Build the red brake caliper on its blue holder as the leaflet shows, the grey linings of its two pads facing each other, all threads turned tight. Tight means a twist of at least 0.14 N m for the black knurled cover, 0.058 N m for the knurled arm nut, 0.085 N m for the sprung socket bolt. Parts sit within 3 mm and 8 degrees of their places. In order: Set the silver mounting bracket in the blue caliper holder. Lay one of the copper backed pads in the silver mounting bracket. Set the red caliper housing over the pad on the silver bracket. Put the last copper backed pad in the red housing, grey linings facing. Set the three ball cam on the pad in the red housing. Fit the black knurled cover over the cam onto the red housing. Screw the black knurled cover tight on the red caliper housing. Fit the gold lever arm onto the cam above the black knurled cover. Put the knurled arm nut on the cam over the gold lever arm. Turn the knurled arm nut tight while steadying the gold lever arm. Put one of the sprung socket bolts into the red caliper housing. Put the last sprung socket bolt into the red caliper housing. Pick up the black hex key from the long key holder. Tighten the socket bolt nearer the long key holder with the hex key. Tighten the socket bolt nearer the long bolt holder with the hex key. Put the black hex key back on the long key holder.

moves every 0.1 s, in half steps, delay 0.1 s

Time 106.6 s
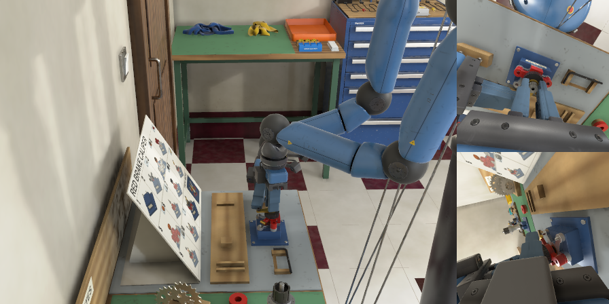C528 R519703551477537410509593536000e603645602 L530702549500600500509500400016e596643505

L500502500500606500500
L500502500500606500500
L500502500500606500500
L500502500500606500500
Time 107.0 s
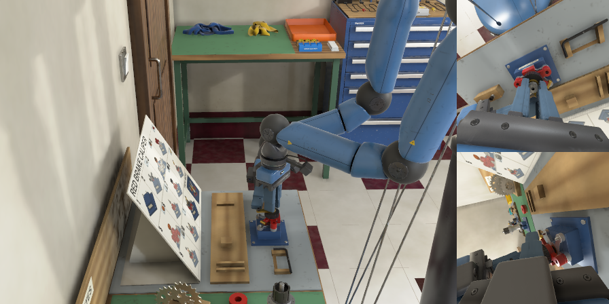C528 R519703551477537410509593536000e603645602 L530702549500600500441500419016e596643505

L500502500500608500500
L500502500500608500500
L500502500500606500500
L500502500500606500500
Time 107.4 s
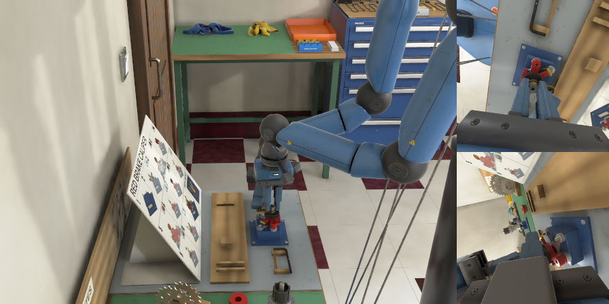C528 R519703551477537410509593536000e603645602 L529703549500600500400500498016e596643505

L500502500500608500500
L500502500500608500500
L500500500500606500500
L502500500500606500500
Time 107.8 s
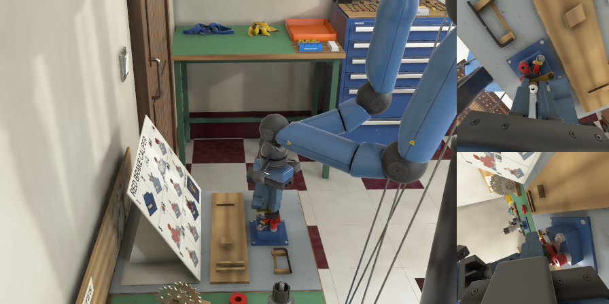C528 R519703551477537410509593536000e603645602 L529703549500600500430500572016e596643505

L502502500500606500500
L500502500500608500500
L500500500500608500500
L500500500502582500500
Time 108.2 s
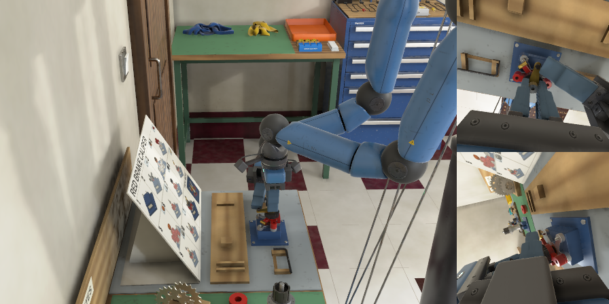C528 R519703551477537410509593536000e603645602 L530703549500600500495500600016e596643505

L500502500502538500500
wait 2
L500500500500500500510
L500500500500500500504
hold
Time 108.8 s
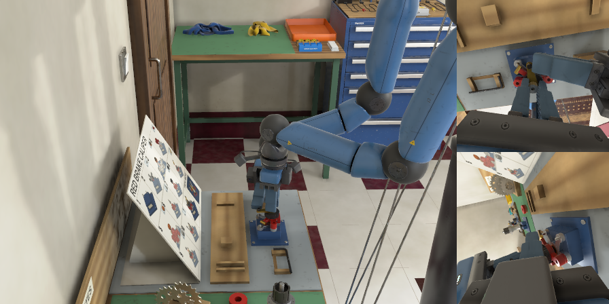C528 R519703551477537410509593536000e603645602 L530703549500600500532500595016e596643505

hold
hold
hold
L500500500500492500500
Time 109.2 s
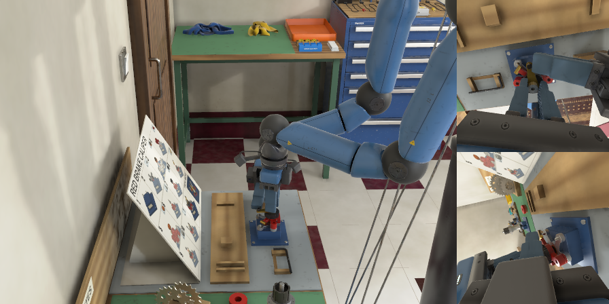C528 R519703551477537410509593536000e603645602 L530703549500600500532500595020e596643505

L500500500500454500500
L500500500500414500500
L500498500500396500500
L500498500500394500500
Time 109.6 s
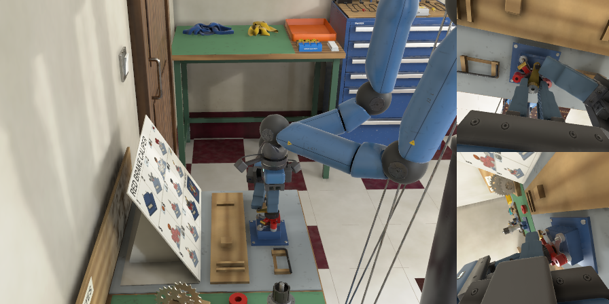C528 R519703551477537410509593536000e603645602 L529703549500600500488500599020e596643505

L500500500500394500500
L502500500500392500500
L502500500500392500500
L500498500500394500500
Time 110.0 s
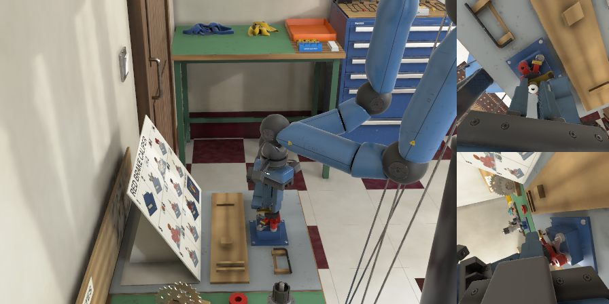C528 R519703551477537410509593536000e603645602 L530703549500600500419500558020e596643505

L500498500500394500500
L500500500500394500500
L500500500500394498500
L500500500500392498500
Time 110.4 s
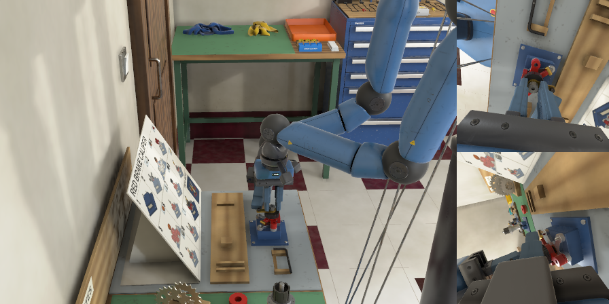C528 R519703551477537410509593536000e603645602 L530703549500600500402500481020e597643505

L500500498500392500500
L500500498500394500500
L500498500500394500500
L500498500500394500500
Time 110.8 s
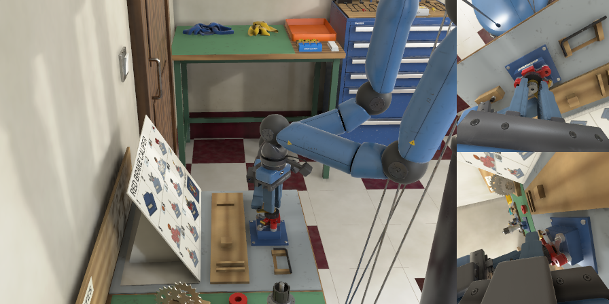C528 R519703551477537410509593536000e603645602 L530703549500600500447500415020e596643505

L500500500500394500500
L500500500500392500500
L500500500500392500500
L500500500500394500500
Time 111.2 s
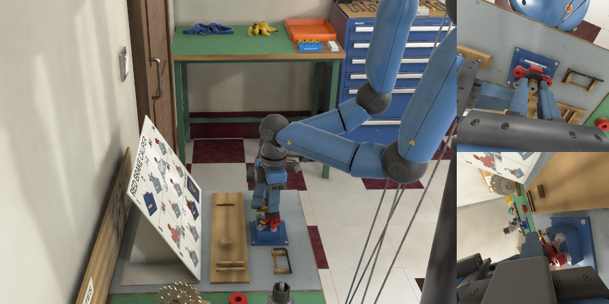C528 R519703551477537410509593536000e603645602 L529703549500600500526500403020e596643505

L502500500500394500500
L502498500500394500500
L500500500500392500500
L500500500500392500500
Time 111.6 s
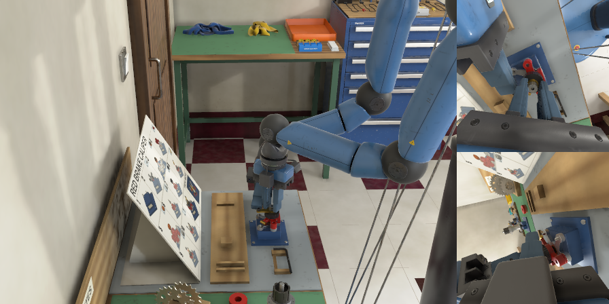C528 R519703551477537410509593536000e603645602 L530703549500600500588500453020e596643505

L500500500500394500500
L500500500500394500500
L500500500500392502500
L500498500500400502500
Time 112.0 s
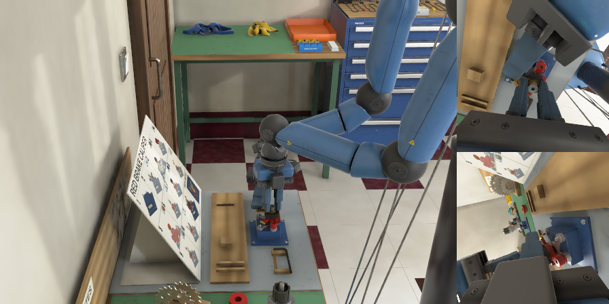C528 R519703551477537410509593536000e603645602 L529703549500600500595500533020e596643505

L500498500500440500500
L500500500500480500500
hold
L502500500500500500491
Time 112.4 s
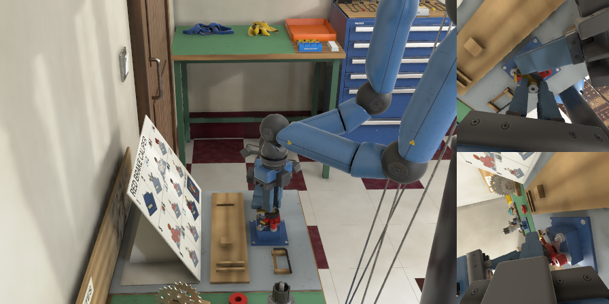C528 R519703551477537410509593536000e603645602 L529703549500600500576500565020e596643505

hold
hold
hold
L500500500500508500500
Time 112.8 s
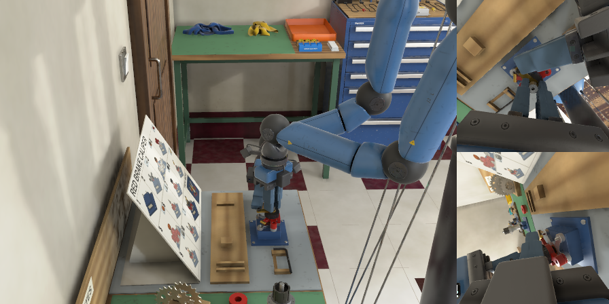C528 R519703551477537410509593536000e603645602 L530703549500600500576500565016e596643505

L500500500500546500500
L500500500500586500494
L500500500500604500500
L500500500500606500500
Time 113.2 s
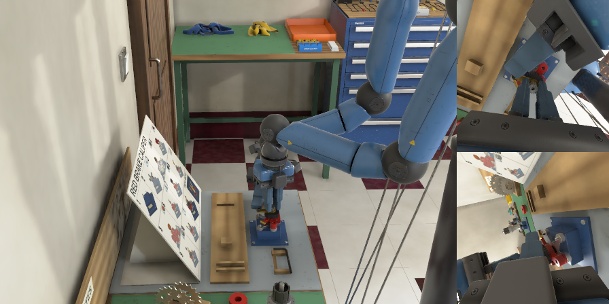C528 R519703551477537410509593536000e603645602 L530703549500600500597500526016e596643505

L500500500500606500500
L500500500500606500500
L500500500500606500500
L500500500500608500500
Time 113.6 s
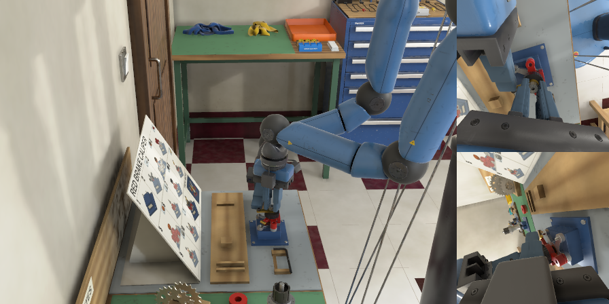C528 R519703551477537410509593536000e603645602 L530703549500600500585500447016e596643505

L500500500500608500500
L500500500500606500500
L500500500500606500500
L500500500500608500500
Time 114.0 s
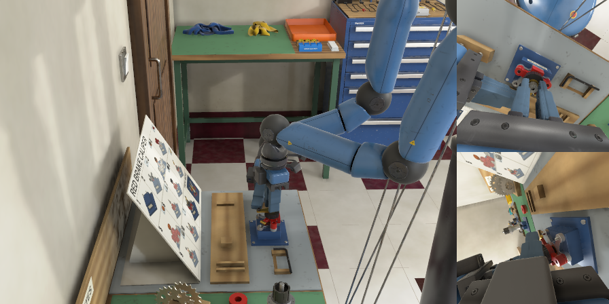C528 R519703551477537410509593536000e603645602 L530703549500600500520500402016e596643505

L500500500500608500500
L500500500500606500500
L500500500500606500500
L500500500500606502500
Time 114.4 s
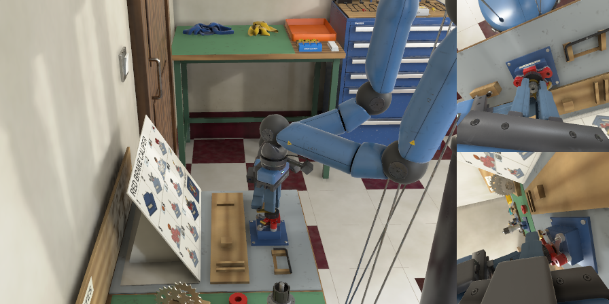C528 R519703551477537410509593536000e603645602 L530703549500600500450501413016e596643505

L500500500500606502500
L500500500498608500500
L500500500498608500500
L500500500500606500500
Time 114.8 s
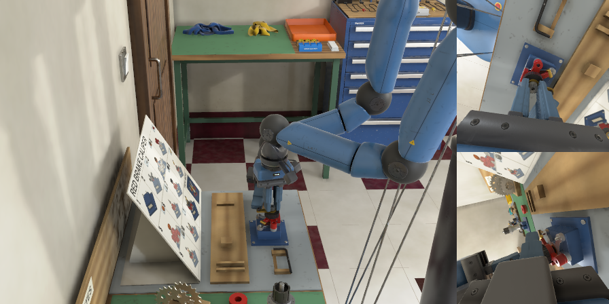C528 R519703551477537410509593536000e603645602 L530703549500600500401500488016e596643505

L500500500502606500500
L500500500500608500500
L500500500500608502500
L500500500500606500500
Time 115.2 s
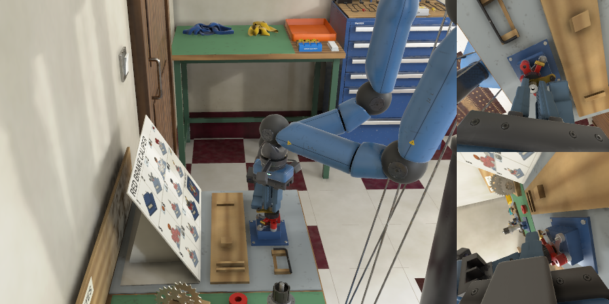C528 R519703551477537410509593536000e603645602 L530703549500600500423500564016e596643505

L500500500500606500500
L500500500500608500500
L500500500500608500500
L500500500500598500500
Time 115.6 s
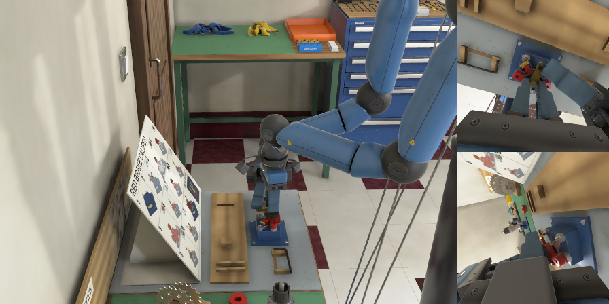C528 R519703551477537410509593536000e603645602 L530703549500600500494500600016e596643505

L500500500502562500500
hold
hold
hold
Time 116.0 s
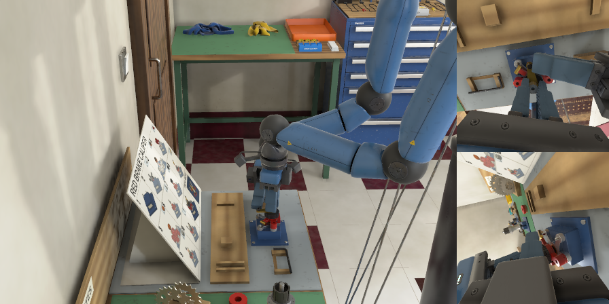C528 R519703551477537410509593536000e603645602 L530703549500600500531500595016e596643505

L500500500500500500510
L500500500500500500504
hold
hold
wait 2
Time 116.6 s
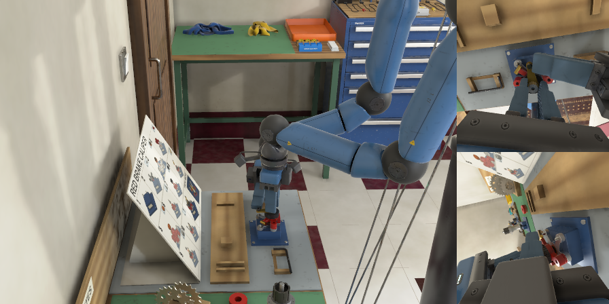C528 R519703551477537410509593536000e603645602 L530703549500600500531500595020e596643505

L500500500500476500500
L500500500500432500500
L500498500500402500500
L500498500500394500500
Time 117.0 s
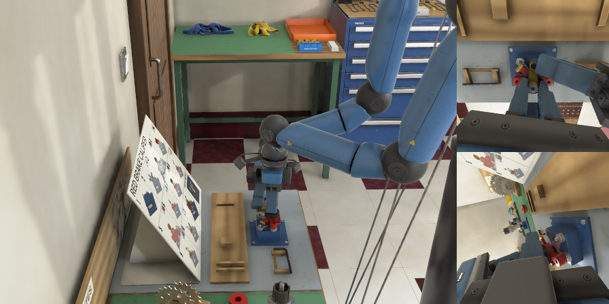C528 R519703551477537410509593536000e603645602 L529703549500600500508500600020e596643505

L502500500500394500500
L502500500500394500500
L500498500500394500500
L500498500500394500500
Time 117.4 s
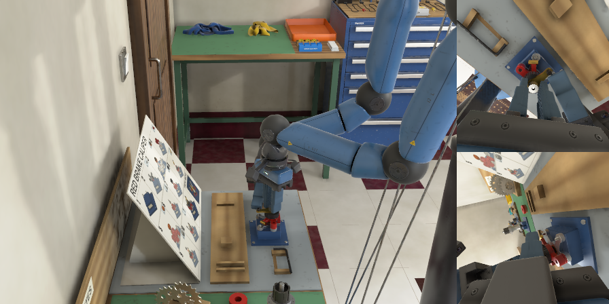C528 R519703551477537410509593536000e603645602 L530703549500600500433500574020e597643505

L500500500500392500500
L500500500500392498500
L500500500500394498500
L500500500500394500500
